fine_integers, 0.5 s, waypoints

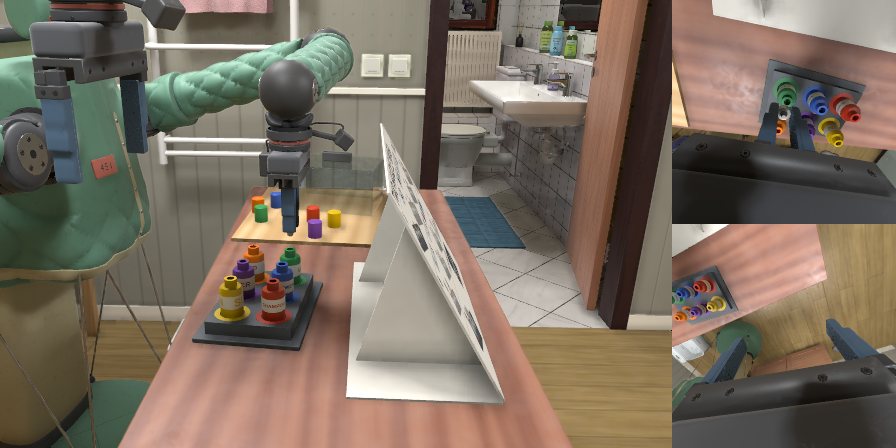R 557 -685 318, 0 0 -100, 0 -100 0, 110. L 640 -317 129, 0 0 -100, 8 -100 0, 16. Camera 882 -1206 453, -18 93 -34, 98 19 1
55710,-68472,31770,-31398,-2,39,11000,63966,-31745,12857,-31353,-1259,-3,1646

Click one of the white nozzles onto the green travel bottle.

55659,-68421,31817,-31399,-8,29,11000,63805,-32219,11858,-31397,-1262,-20,0
